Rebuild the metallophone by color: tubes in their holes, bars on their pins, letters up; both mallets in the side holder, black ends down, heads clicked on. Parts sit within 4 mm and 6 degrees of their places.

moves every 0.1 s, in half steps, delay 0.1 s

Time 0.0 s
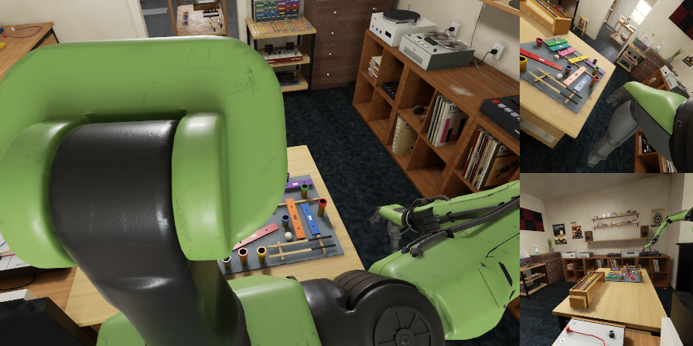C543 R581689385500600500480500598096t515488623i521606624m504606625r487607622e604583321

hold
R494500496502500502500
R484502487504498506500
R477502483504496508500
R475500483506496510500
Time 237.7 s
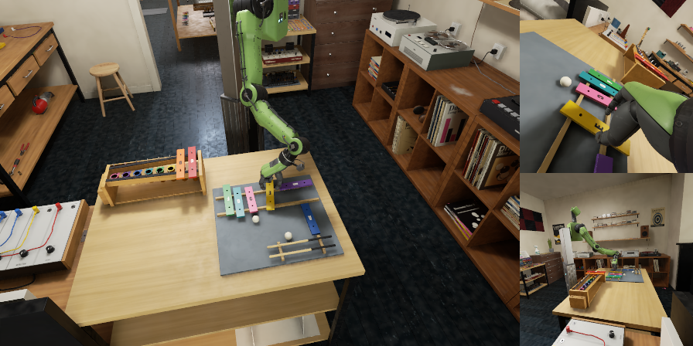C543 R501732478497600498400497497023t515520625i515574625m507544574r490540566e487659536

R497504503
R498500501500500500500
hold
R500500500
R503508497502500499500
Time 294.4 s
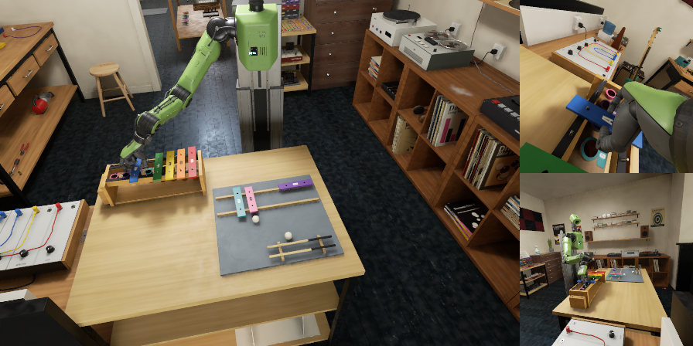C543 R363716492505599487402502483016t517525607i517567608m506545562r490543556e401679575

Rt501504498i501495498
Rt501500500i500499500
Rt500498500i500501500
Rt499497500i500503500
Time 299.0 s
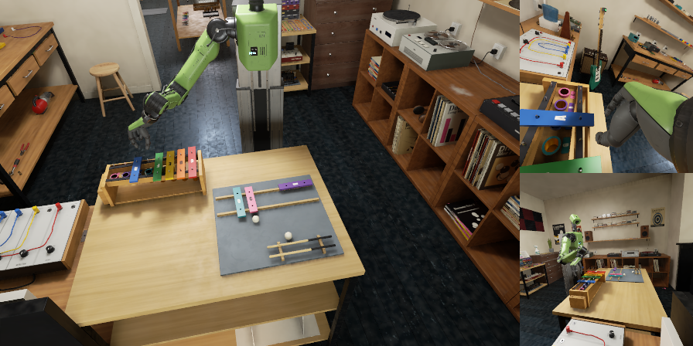C543 R366701514496599484404501528023t515520624i515572625m506543574r490540566e394679585

B500500516
B500500529
R504500497500500500500 B500500540
B500500550
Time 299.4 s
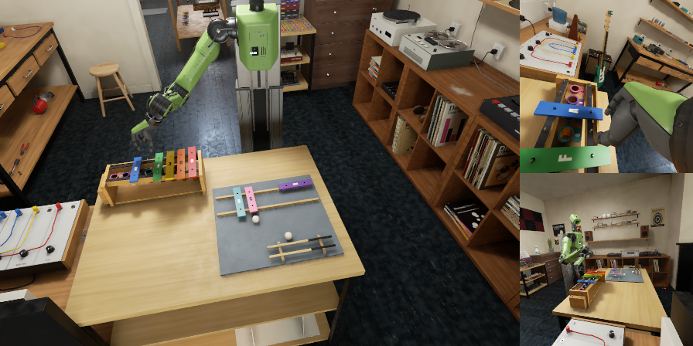C543 R373701507497599484403501522023t515520624i515573625m506543575r490540566e396679580

R502498498 B500500558
R502498500 B500500565
R502500500 B500500571
B500500576
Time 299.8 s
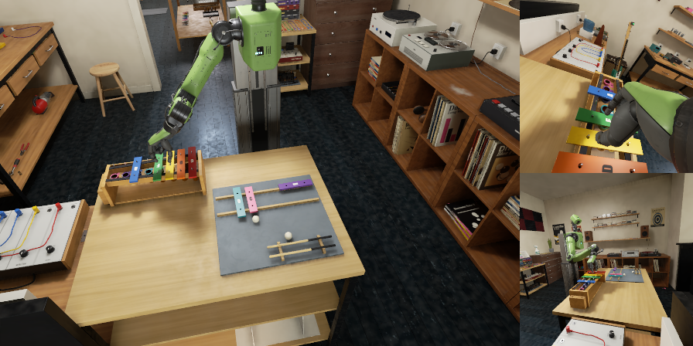C543 R398701488501599483400501505023t515520624i515573625m506543575r490540566e407679565

R502500498 B500500578
B500500579
B500500578
R501498502500500500500 B500500576
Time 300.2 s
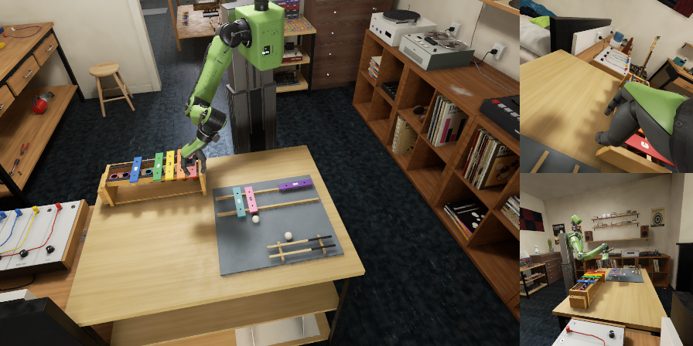C543 R435701470505599484402502481023t515520624i515573625m506543575r490540566e425679547

B500500571
R500500500 B500500563
B500500556
B500500547
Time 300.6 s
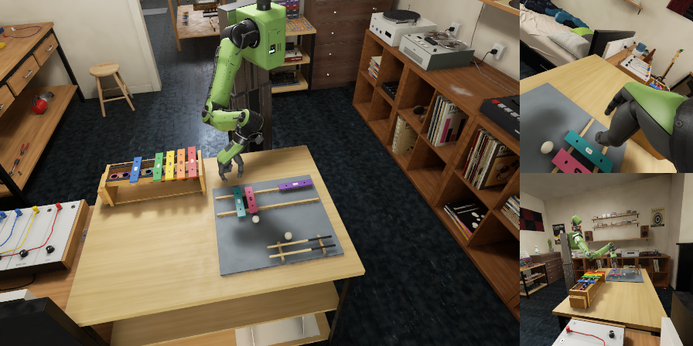C543 R469701462508599485408501461023t515520624i515573625m506543575r490540566e444679535

B500500538
B500500526
R499500502 B500500514
R497500500
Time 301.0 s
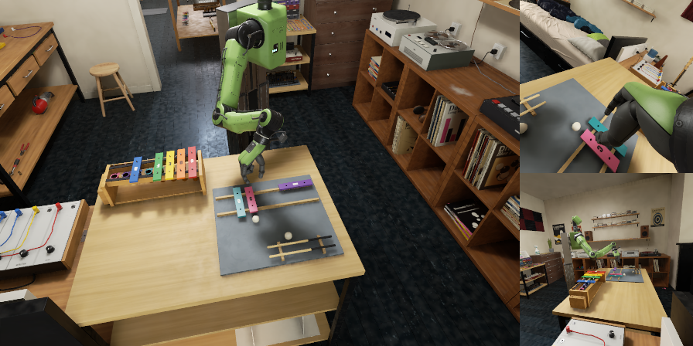C543 R487701460509599486412501452023t515520624i515573625m506543575r490540566e456679530

hold
R500500500500500500500
hold
hold
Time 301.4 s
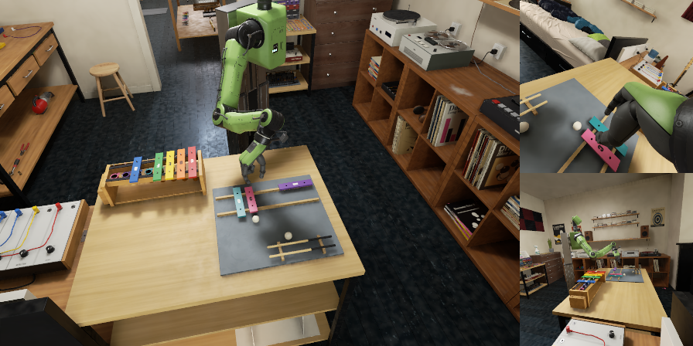C543 R487701460509599486412501452023t515520624i515573625m506543575r490540566e457679530

R488526499502506501500
R474556499506512502500
R461580507509518504500
R452588515513524506500
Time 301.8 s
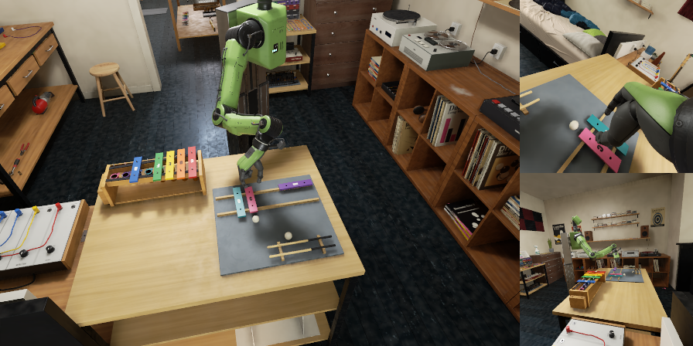C543 R483709460507599489410502457023t515520624i515573625m506543575r490540566e456680531

R448590524514526508500
R450586528514526508500
R457572529513524506500
R467554523511518505500
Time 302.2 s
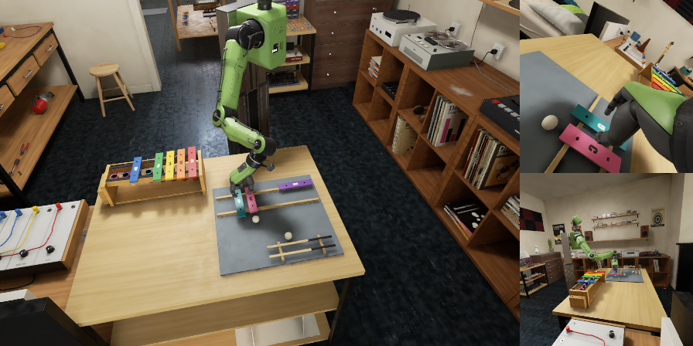C543 R472728466501600498403500476023t515520624i515573625m506543575r490540566e455683535

R481530513505510503500
hold
hold
R500498500
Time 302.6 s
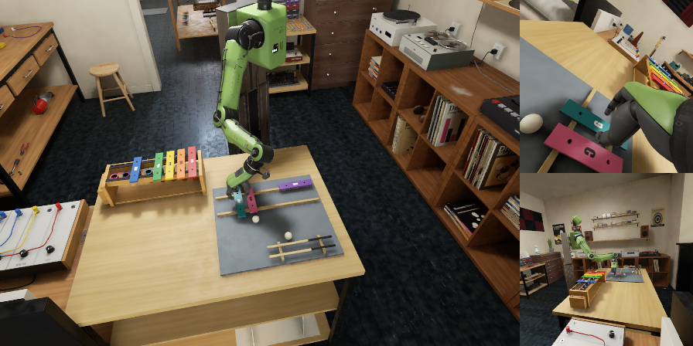C543 R469734468499600502402499482023t515520624i515573625m506543575r490540566e456684536

R500502500
R498510496498498499500
R499518494497498498500
R500524497
R500524500500500497500
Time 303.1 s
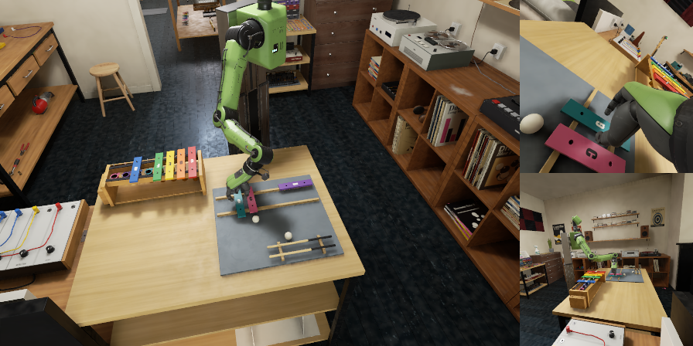C543 R468736468499600500402499481023t515520624i515573625m506543575r490540566e456685536

R500514500
hold
hold
Rt500505500i500496500
Ri500495500
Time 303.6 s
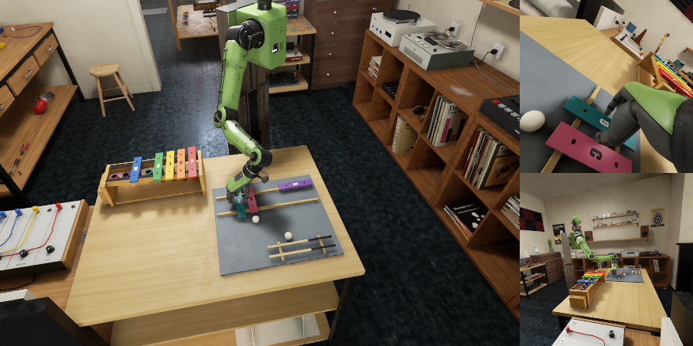C543 R468739467500600500402500481023t515520624i515573625m506543575r490540566e456685537

Rt500505500
Rt500499500i500495500
R500500500t500511497i501489497m500500499r500500499
Rt502527491i503474491m500500497r500500497
R500498500t504541483i506464483
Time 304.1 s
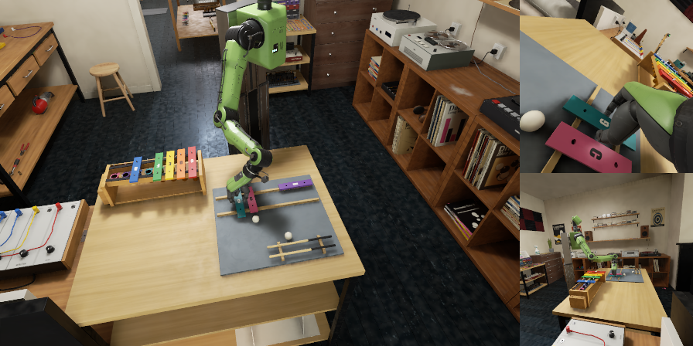C543 R468739467500600500402500481016t515524624i515567625m506544574r490540566e456685537

R503484500499498502500t504538484i506466484m500500497r500500497
R504468498i506465484m500500497r500500497
R509450491500492503500t504535486i505467485m500500497r500500497
R514434483502484501500t504531488i504470487m500500497r500500497
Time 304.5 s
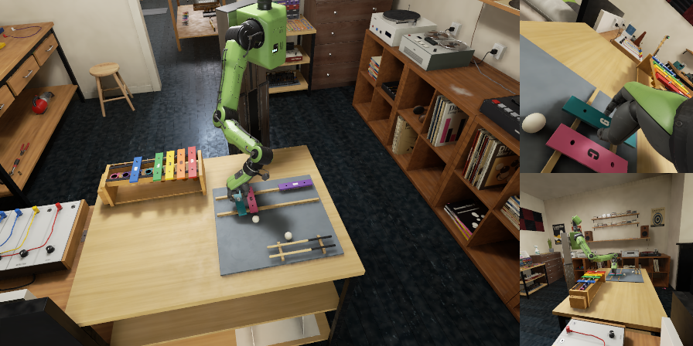C543 R469735467500600500402500480013t514527624i517567625m506544570r490540562e455685536

R523428475502474501500t504527491i502473490m500500497r500500497
R529430469501468498500t504524492i502477492m500500497
R534432466501466498500t503521494i503481494m500500497r500501497
R536432467501464498500t503517495i503483495m500500497
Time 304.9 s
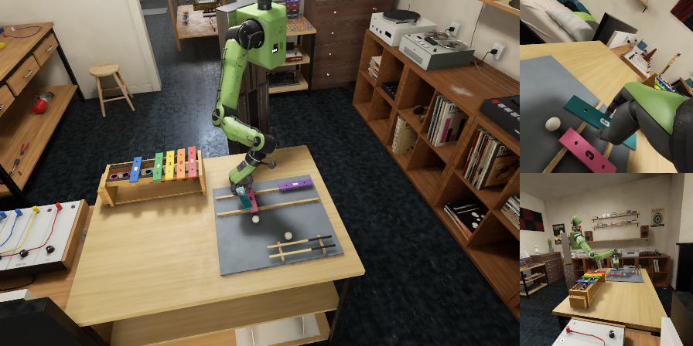C543 R474720461500600501408500460014t515526624i515567625m507544566r490540559e455681533

R536436470500464500500t502515496i503485496
R535436471498466499500i502486496m500501498r500501499
R531442473500470500500t501518495i503482495r500502499
R528452478499474502500t501523493i503478493
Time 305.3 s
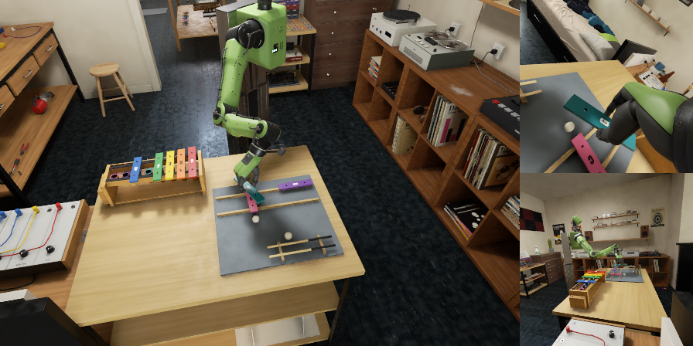C543 R482706455500600501421500438015t516526624i515567625m507544563r490542556e457677528

R516472487499484502500t502525492i504476492
Rt502526492i504475491
hold
hold
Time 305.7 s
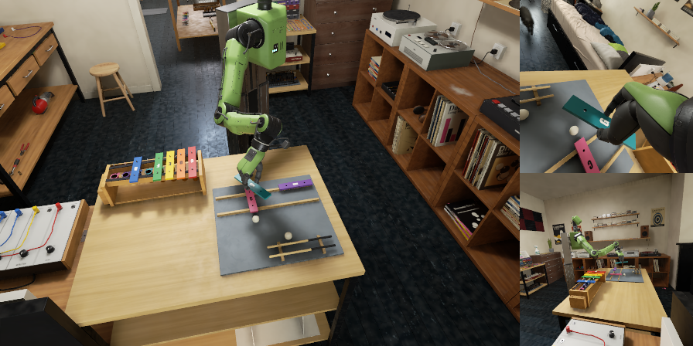C543 R484701452499600501428500431014t515526624i517567625m507545563r490543556e459675526

hold
R502500501t503524492i501476491
hold
R502500501500500500500
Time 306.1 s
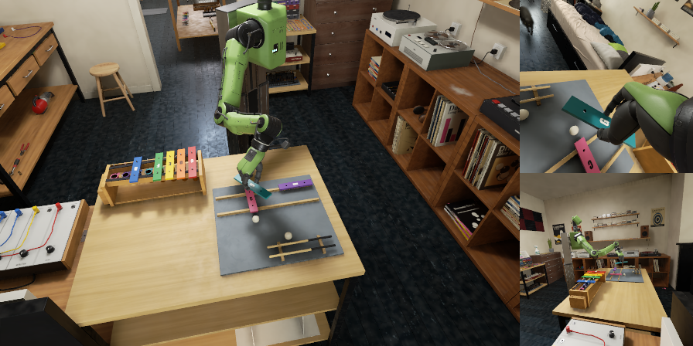C543 R484701452499600500428500431014t515526624i516567625m507545563r490543556e459675526

R502500501t503523493i504478493
R502500501t503522493i504479493
Rt502521494
Rt502520494i503480494
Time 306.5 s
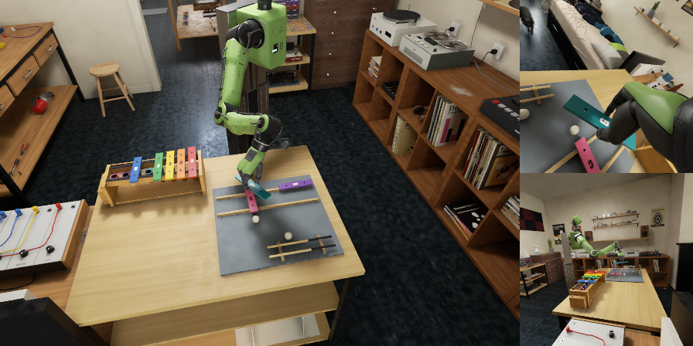C543 R485702452499600501428500431015t516526624i516567625m507545563r490543556e459676526

B500500494
Rt502521494 B500500482
B500500468
R497498501 B500500456
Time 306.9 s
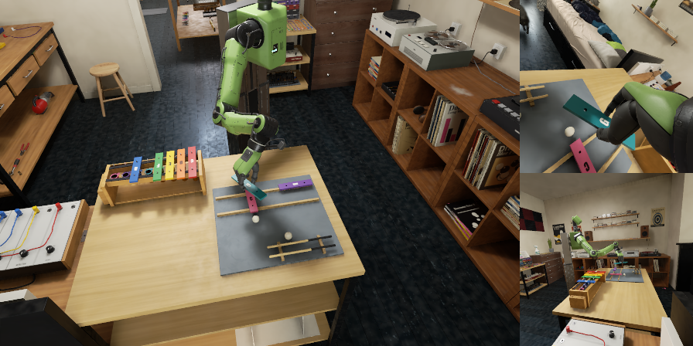C543 R479702453499600501426500433015t516526624i516567625m507545563r490543556e457676527

R496498500 B500500445
B500500437
B500500430
B500500426
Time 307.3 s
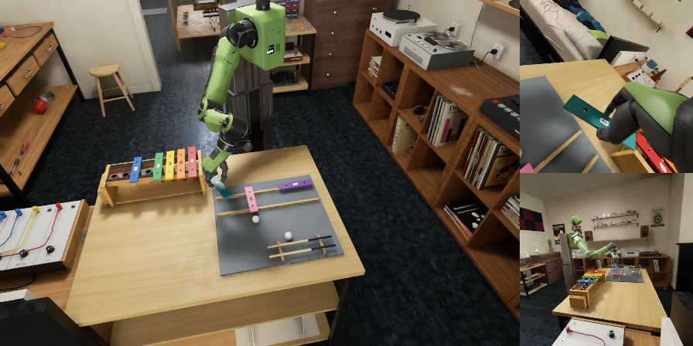C543 R448701457499600501415500447015t516526624i516567625m507545563r490543556e441675533

R499500502 B500500423
R499500502500502500500 B500500423
B500500426
B500500431
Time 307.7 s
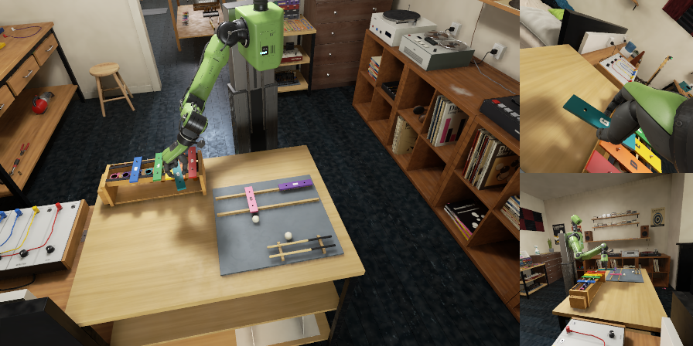C543 R409702472500600501405500468015t516526624i516567625m507545563r490543556e420675547

B500500438
R502498500t502520494 B500500448
B500500458
B500500470
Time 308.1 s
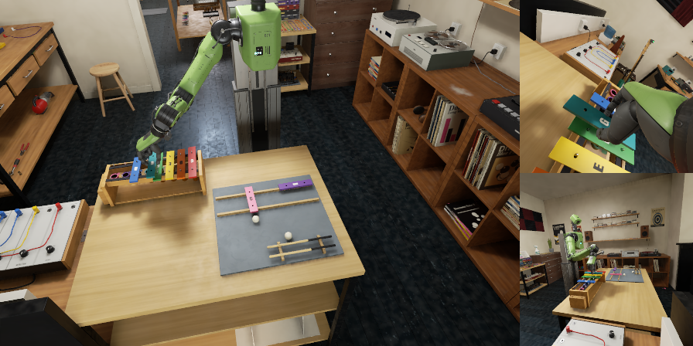C543 R382702489500600501401500486015t516526624i516567625m507545563r490543556e405675562

R504498500 B500500482
R504498498500498500500
hold
hold
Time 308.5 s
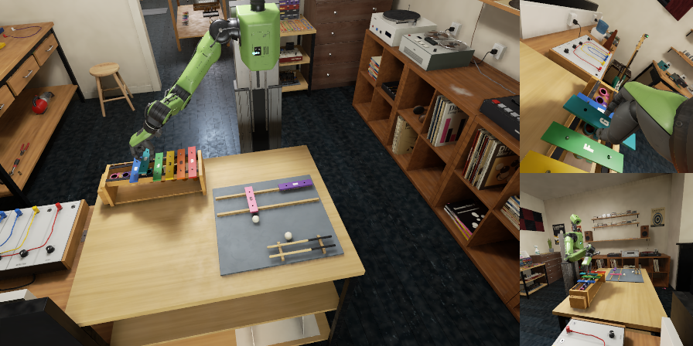C543 R376702494500600501401500489015t516526624i516567625m507545563r490543556e401676567

hold
R500498502
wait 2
R494520502502492502500
R488536502502486504500
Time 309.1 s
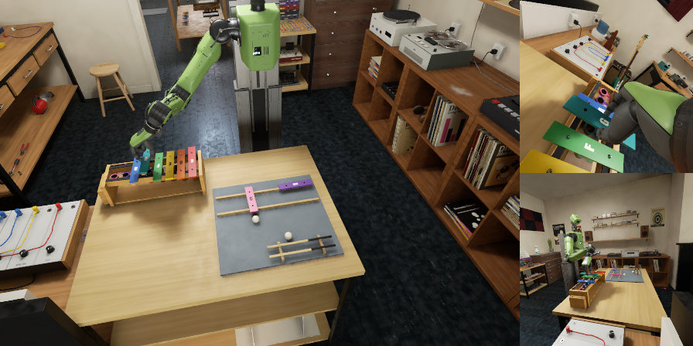C543 R376701494500600501401500489015t516526624i516567625m507545563r490543556e401676567

R490528502502490504500
R496508502
hold
hold
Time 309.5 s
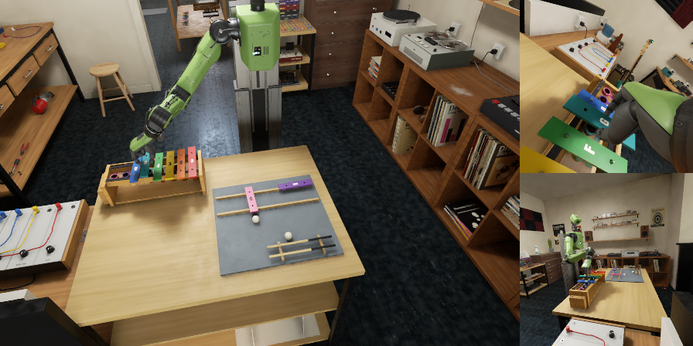C543 R374707494497600503402498483015t516526624i516567625m507545563r490543556e401677570

hold
hold
hold
R500498500
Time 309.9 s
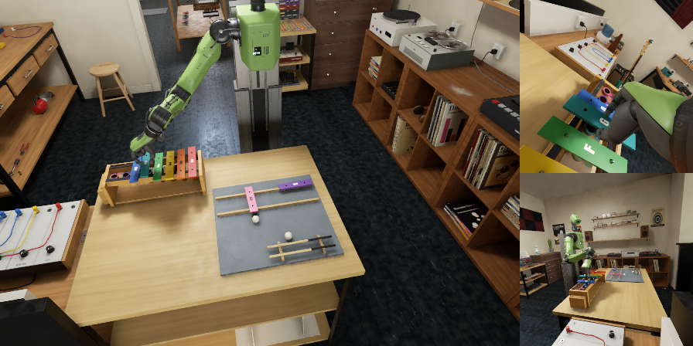C543 R374707494497600502402498483015t516526624i516567625m507545563r490543556e401677570

hold
hold
R500504500
R498510500498500500500
R500514500
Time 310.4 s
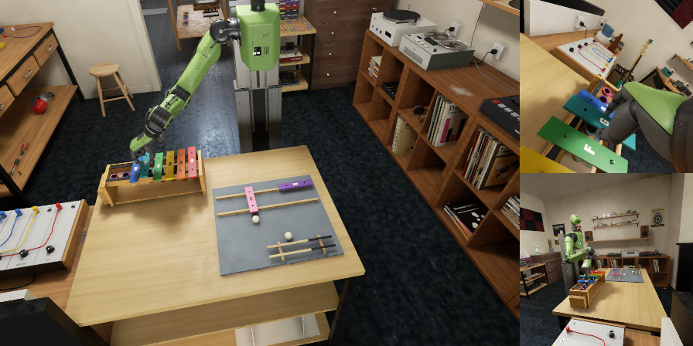C543 R374707494497600502402498483015t516526624i516567625m507545563r490543556e401677570

R500514500
R502518500498502498500
R502520500
R500514500498500500500
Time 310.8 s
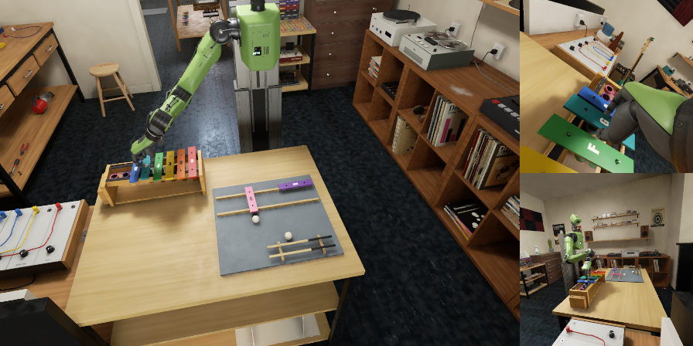C543 R374711494498600501401498484015t516526624i516567625m507545563r490543556e401678571

hold
hold
hold
Rt501510498i501489497
Rt501500500i500499500
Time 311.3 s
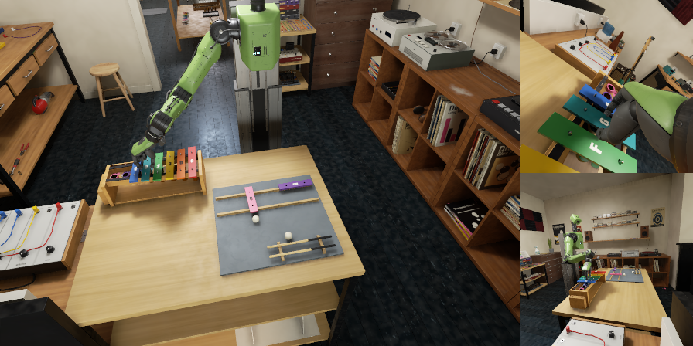C543 R374713494498600500401498483015t516526624i516567625m507545563r490543556e401679572

Rt500499500i500502500
Rt500498500i500503500
Rt500497500i500503500
hold
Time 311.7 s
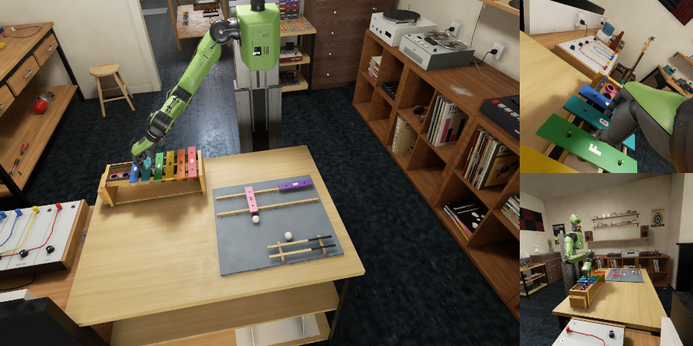C543 R374712494498600500401498483018t516524624i516569626m507545563r490543556e401679572

Ri500503500
Rt500497500
R502492500
R502478500t499496500i500504501
R510462500498500502500
R524452497494498502500t500499500i499500500m500499504r500499504
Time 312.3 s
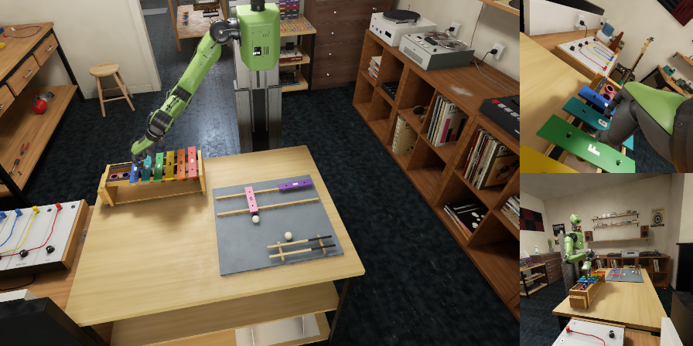C543 R374710494498600500401498483021t516522624i516572626m507545563r490543556e401678571

R548458494486492501500t500501500m500499507r500497506
R574476495478488499500m500498507r500497507
R590492499474484497500m500500506r500499505
R594498503474480493500m500500505r500500504
